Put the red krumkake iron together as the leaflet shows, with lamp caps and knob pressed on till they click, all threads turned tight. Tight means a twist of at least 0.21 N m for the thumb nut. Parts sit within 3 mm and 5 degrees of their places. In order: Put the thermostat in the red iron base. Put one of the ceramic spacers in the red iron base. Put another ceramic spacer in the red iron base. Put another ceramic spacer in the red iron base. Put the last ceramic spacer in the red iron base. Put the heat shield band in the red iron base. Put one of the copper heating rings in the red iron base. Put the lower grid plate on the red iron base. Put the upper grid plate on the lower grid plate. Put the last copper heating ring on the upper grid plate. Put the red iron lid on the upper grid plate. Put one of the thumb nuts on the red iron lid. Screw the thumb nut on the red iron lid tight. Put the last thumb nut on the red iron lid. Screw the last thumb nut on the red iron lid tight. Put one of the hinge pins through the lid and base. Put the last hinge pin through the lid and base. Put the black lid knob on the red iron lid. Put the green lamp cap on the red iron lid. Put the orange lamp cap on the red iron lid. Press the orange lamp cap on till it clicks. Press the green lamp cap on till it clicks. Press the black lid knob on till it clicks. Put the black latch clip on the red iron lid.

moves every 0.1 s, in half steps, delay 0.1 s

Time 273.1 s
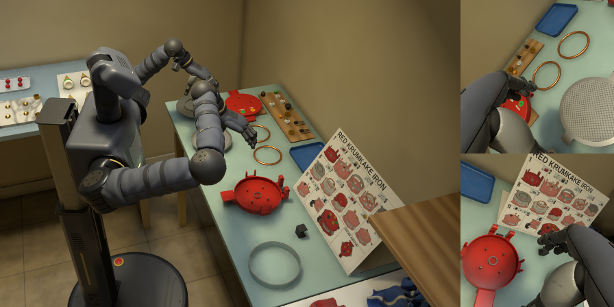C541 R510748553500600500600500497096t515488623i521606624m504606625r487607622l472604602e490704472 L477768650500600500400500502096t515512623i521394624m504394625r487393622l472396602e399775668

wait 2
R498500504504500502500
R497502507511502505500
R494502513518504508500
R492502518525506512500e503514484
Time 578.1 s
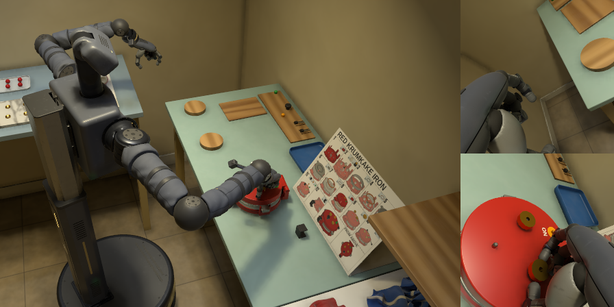C541 R537803548500600500533500594017t516524607i517570608m507544574r490540566l479539559e479741466 L417776714500600500409500458042t515493618i515414620m507457574r490460566l479461559e317743691

R501500503500408500500
R499500504500400500500e559506557
R499500504500394500500
R499498502501392498500
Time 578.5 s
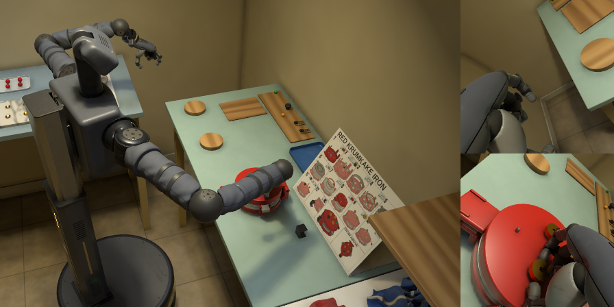C541 R537803549500600500465500594017t516524607i517570608m507544574r490540566l479539559e489743474 L417776714500600500409500458042t515493618i515414620m507457574r490460566l479461559e317743691

R497502501498394499500e557506580
R497500501498394499500
R497500501498394499500
R497500501498394499500e536500574
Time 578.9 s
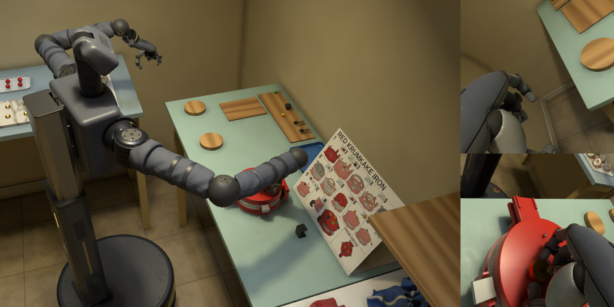C541 R537803549500600501405500532017t516524607i517570608m507544574r490540566l479539559e503745495 L417776714500600500409500458042t515493618i515414620m507457574r490460566l479461559e317743691

R498500499498394499500
R499500497498394499500e519492550
R499502497496424499500
R500500500496466499500
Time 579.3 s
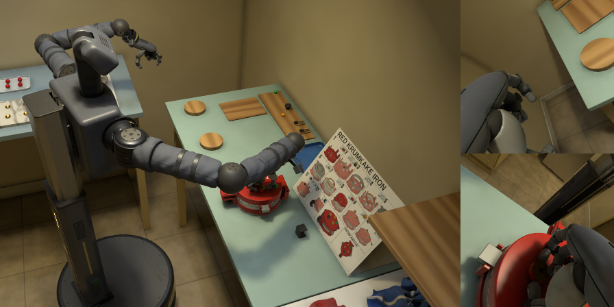C541 R536803549499600501405500467017t516524607i517570608m507544574r490540566l479539559e507744504 L417776714500600500409500458042t515493618i515414620m507457574r490460566l479461559e317743691

hold
Rt501502500i500498500
Rt501505500i500495500
hold
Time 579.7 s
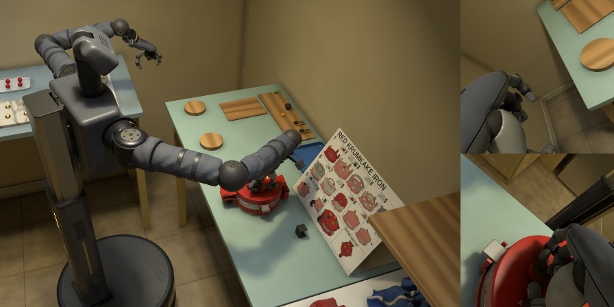C541 R536803549500600500408500460016t517525607i517569608m507544574r490540566l479539559e507744506 L417776714500600500409500458042t515493618i515414620m507457574r490460566l479461559e317743691

Ri501495500
Rt500500499i501498499
Rt500503498i501495497m500500498r500500498l500501498
Rt500506497i501493496m500500497r500500497l501500497
R501500498501532498500m500500497l501501497
R502500501501574498500t501508497i501492497m500500497r500500497l501501497
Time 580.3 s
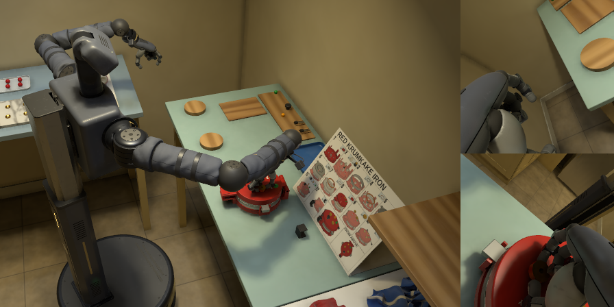C541 R536803549500600500408500460012t517527606i518565607m507544572r490540564l479539558e507744506 L417776714500600500409500458042t515493618i515414620m507457574r490460566l479461559e317743691

R503500499502598501500m500500497r500500497e483502455
R503498499502604501500m500500497l500500498
R503498499502606501500t501507498m500500497r500500497l500500498
R503500499502606501500
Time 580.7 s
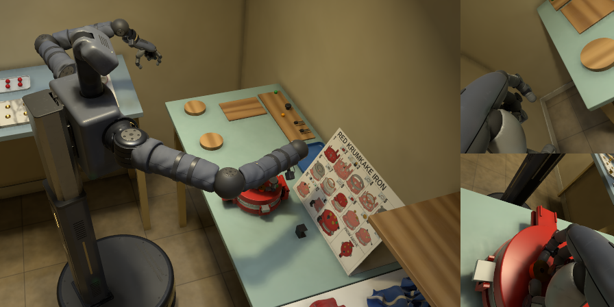C541 R537803549500600500405500533011t517528606i517566607m507544568r490540561l479540555e502745493 L417776714500600500409500458042t515493618i515414620m507457574r490460566l479461559e317743691

R503500499500606500500m500500497r500501497l500501498
R501500498500606500500
R501500498501606498500m500500497l500501498
R501500496501606498500m500501498r499501499
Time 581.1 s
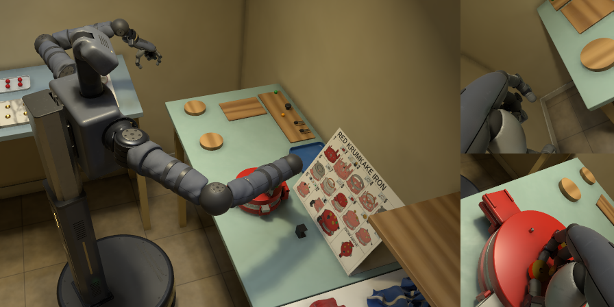C541 R537803549500600499448501585012t517528606i517565607m507544565r491541558l479541552e494744480 L417776714500600500409500458042t515493618i515414620m507457574r490460566l479461559e317743691

R501498496503600499500
R501500498503592499500
R501500498501584498500m500500499r500501499
R499500497500578500500
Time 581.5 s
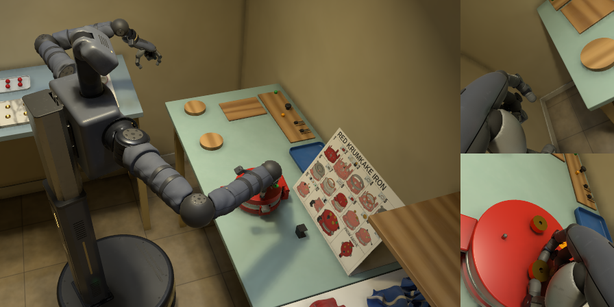C541 R537803548500600500519500598012t517528606i517565607m507545563r490542557l478541551e482742468 L417776714500600500409500458042t515493618i515414620m507457574r490460566l479461559e317743691

R498500499500576500500
R498500499500574500500
R498500499500574500500
R499500497500576500500
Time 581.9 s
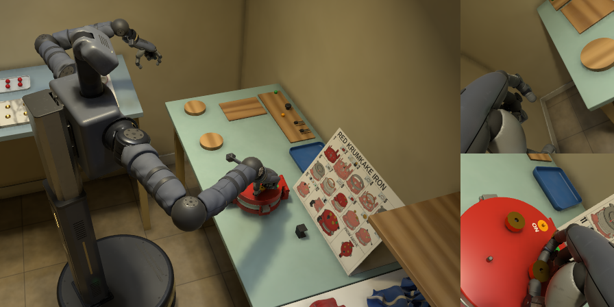C541 R537803548500600499573501568012t517528606i517565608m507545562r490542556l478541551e478741464 L417776714500600500409500458042t515493618i515414620m507457574r490460566l479461559e317743691

R500500500500582500500
R500500500500592500500
R498500499501602498500e554510549 Le499500502
R498500499501606498500
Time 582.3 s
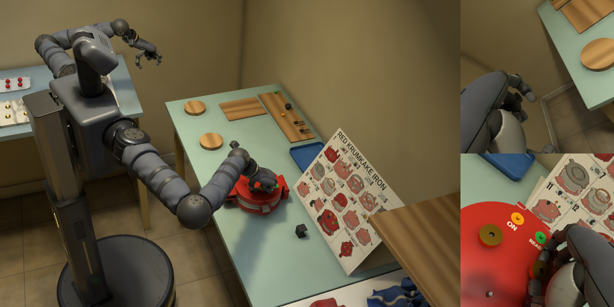C541 R537803548499600500598501521012t517528606i517565608m507545562r490542556l478541551e482742468 L417776714500600500409500458042t515493618i515414620m507457574r490460566l479461559e317743691

R500500500500606500500e571510579
R500500500499606502500
R498498499499608502500
R497500501499608502500e552510582 Le500492500
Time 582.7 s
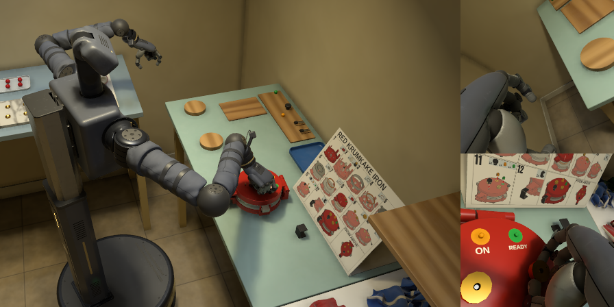C541 R536803548501600501585500447012t517528607i517565607m507545562r490542556l478541551e496745483 L416776714500600500409500458042t515493618i515414620m507457574r490460566l479461559e317743691

R499500502497588501500t501504498i501496498
R500500500497546501500t500501500i500499500
R498500499t500498500i500501500
Rt500497500i500502500
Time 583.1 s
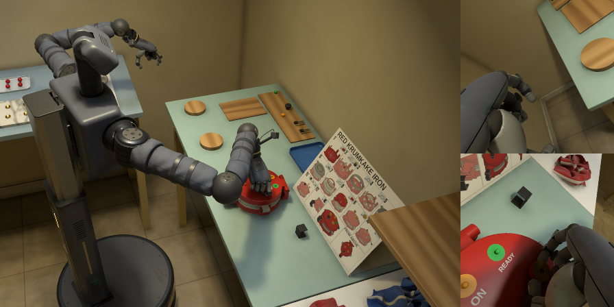C541 R536803548501600500539500408013t517528607i517566608m507545562r490542556l478541551e503747496 L417776714500600500409500458042t515493618i515414620m507457574r490460566l479461559e317742691

Rt500496500i500503499
hold
Rm500500501r500500501
Rm500499505r500498503l501498503
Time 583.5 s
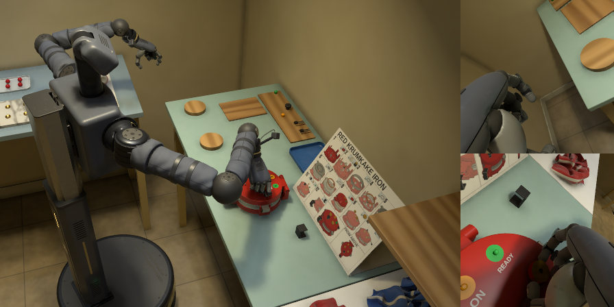C541 R536803548500600500539500408018t517524607i517569607m507545562r490542556l478541551e503747496 L417776714500600500409500458042t515493618i515414620m507457574r490460566l479461559e317743691

Rt500501500m500498507r500498506l500498505
Ri500500501m500498508r500499504l500499504
Rm500500506r500500503l500500502
Rm500501505r500500502l500500502
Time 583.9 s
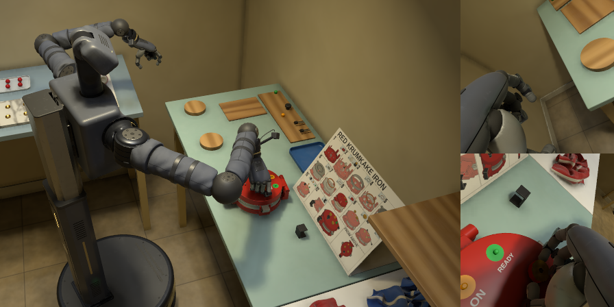C541 R536803548500600500540500408017t517524607i517569607m507543569r490540561l478539555e503747496 L417776714500600500409500458042t515493618i515414620m507457574r490460566l479461559e317743691

hold
R500500500500480500500r500500502
R503500499500440500500r500500502l501500502
R501500496500408500500r500500502
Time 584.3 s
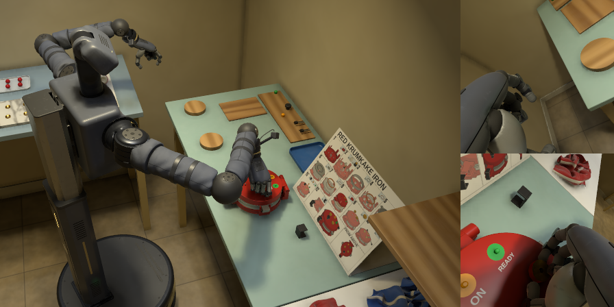C541 R536803548500600500545500411017t517524607i517569608m507544574r490540563l478539557e503747495 L417776714500600500409500458042t515493618i515414620m507457574r490460566l479461559e317743691

R500498496500396500500r500500502
R501498498500394500500l500500501
R502500501500394500500
R502500501502394501500
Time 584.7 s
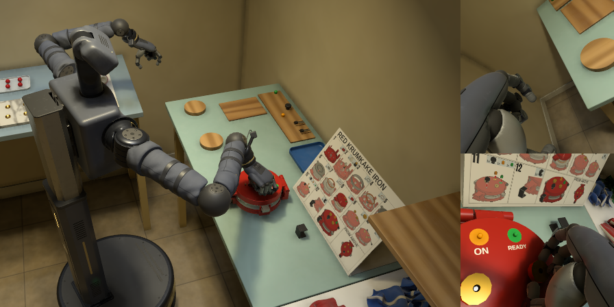C541 R536803548500600500593500462017t517524607i517569608m507544574r490540566l479539559e493744479 L417776714500600500409500458042t515493618i515414620m507457574r490460566l479461559e317743691

R502498501502396501500
R502498501503402499500
R502500501503412499500
R502500501502420501500
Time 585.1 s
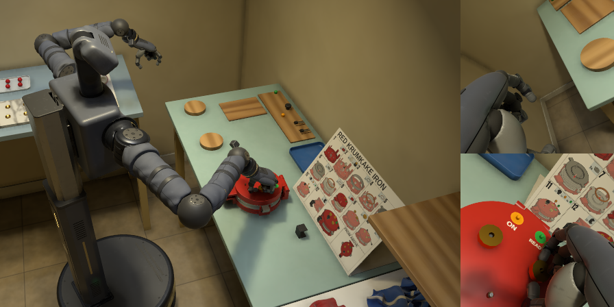C541 R537803548499600499593501537017t517524607i517569608m507544574r490540566l479539559e481741467 L417776714500600500409500458042t515493618i515414620m507457574r490460566l479461559e317743691

R502500501502426501500
R504498501503428499500
R504498500503426499500
R502498501501422498500
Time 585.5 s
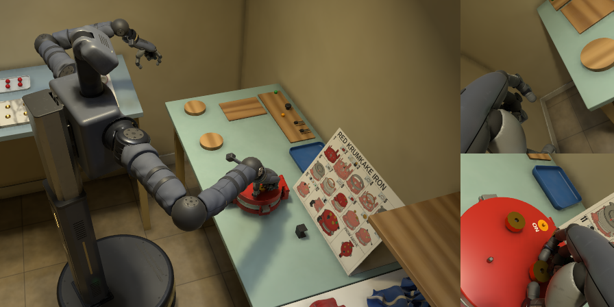C541 R537803548500600500554500584017t517524607i517569608m507544574r490540566l479539559e479741465 L417776714500600500409500458042t515493618i515414620m507457574r490460566l479461559e317743691

R499500504500418500500
R499500504500414500500
R499500504500406500500e552508548 Le500502500
R499500502500398500500
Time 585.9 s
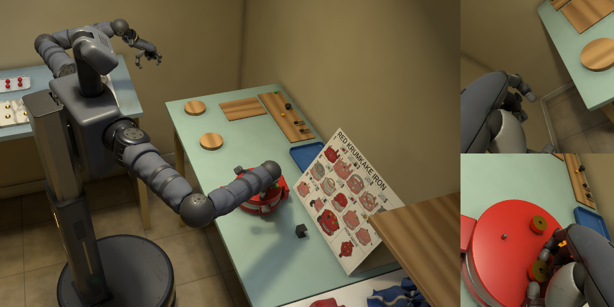C541 R537803548500600500495500600017t517524607i517569608m507544574r490540566l479539559e487743472 L417776714500600500409500458042t515493618i515414620m507457574r490460566l479461559e317743691

R501498503500394500500
R497502501500392500500e563504580
R497500501500392500500
R499498502498394499500
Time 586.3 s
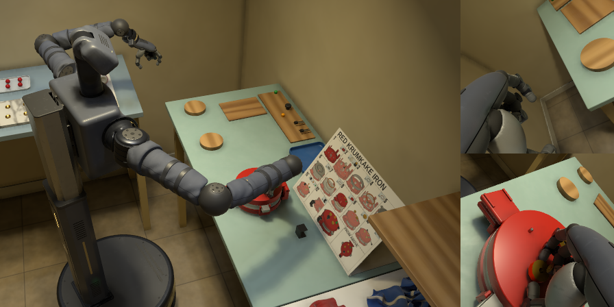C541 R537803549500600501426499567017t517524607i517569608m507544574r490540566l479539559e499744488 L417776714500600500409500458042t515493618i515414620m507457574r490460566l479461559e317743691

R497500501498394499500
R496502499498394499500
R496502499498394499500e525494559
R498502499496404499500
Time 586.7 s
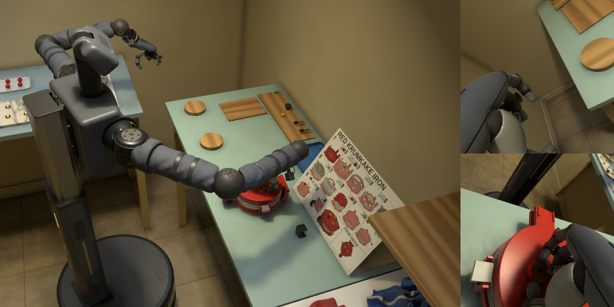C541 R536803549499600501400499496017t517524607i517569608m507544574r490540566l479539559e506744502 L417776714500600500409500458042t515493618i515414620m507457574r490460566l479461559e317743691

R500500500497440497500
R501500498498478499500
hold
R501502498t500505500i500495500
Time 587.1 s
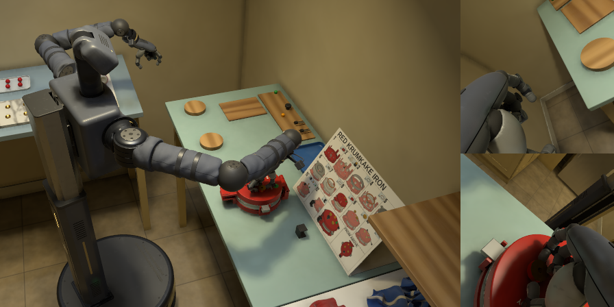C541 R536803549500600500408500460017t517524607i517569608m507544574r490540566l479539559e507744505 L417776714500600500409500458042t515493618i515414620m507457574r490460566l479461559e317743691

hold
Ri500495500
Rt500500499i500498499
Rt500503498i501496498m500500498r500500498l500500499
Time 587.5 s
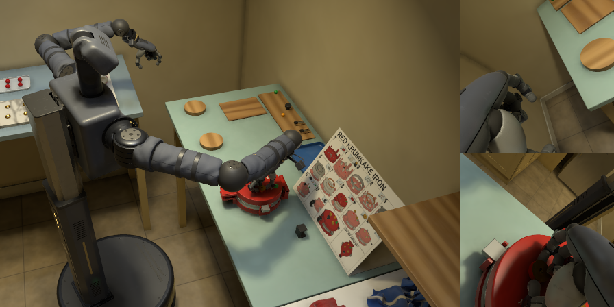C541 R536803549500600500408500460013t517527607i517566609m507544574r490540566l479539559e507744506 L417776714500600500409500458042t515493618i515414620m507457574r490460566l479461559e317743691

Rt500506497i501493496m500500497r500500497l501500497
R500500500500510500500t500507497m500500497
R500500500501548498500t501508497i502492497m500500497r500500497
R502498501501586498500i501492497m500500497r500500497l501500498
R502498501502602501500m500500497l500500498e481500450
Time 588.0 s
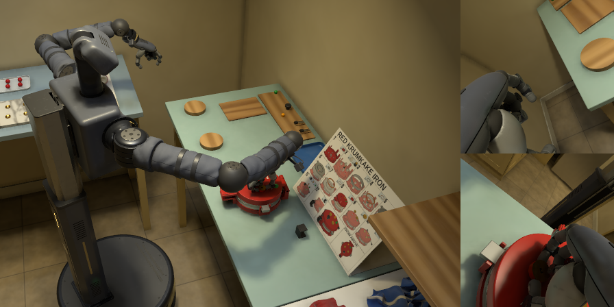C541 R536803549500600500403500474012t517528606i518565607m507544571r490540563l479539557e507744504 L417776714500600500409500458042t515493618i515414620m507457574r490460566l479461559e317743691

R503500499502606501500m500500497r500500497l500500498 Le500496500
R503498499500606500500m500500497l500500498
R501498498500606500500m500500497r500501497l500501498
R501500498502606501500
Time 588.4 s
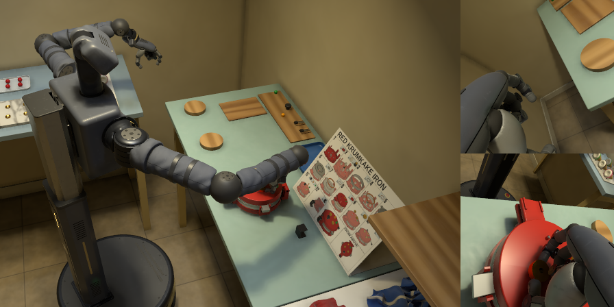C541 R537803549500600499418501557012t518528606i517565608m507544566r490540559l479539554e499744487 L417776714500600500409500458042t515493618i515414620m507457574r490460566l479461559e317742691

R501498498503606499500m500500497l500501498
R501498498501606498500m500501498r499501498
R501500498500604500500
R501500498502596501500
